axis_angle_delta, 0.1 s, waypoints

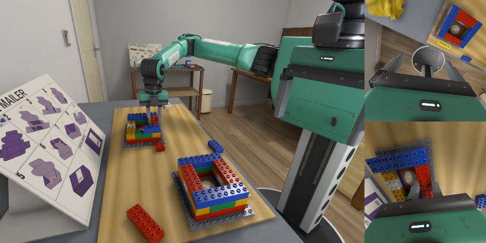R 538 -386 71, 0 -1 -100, -95 31 0, 30. L 455 133 259, 0 0 -100, 0 -100 0, 110. Base. Camera 799 263 389, -47 -77 -42, -86 51 3

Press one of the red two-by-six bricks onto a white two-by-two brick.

right position: 0.0 0.0 -0.2; rotation: -0.52 0.84 0.17 0.3; gripper: 4.6
left rotation: -0.57 -0.82 0.05 0.1
base: 0.0 0.0 0.0
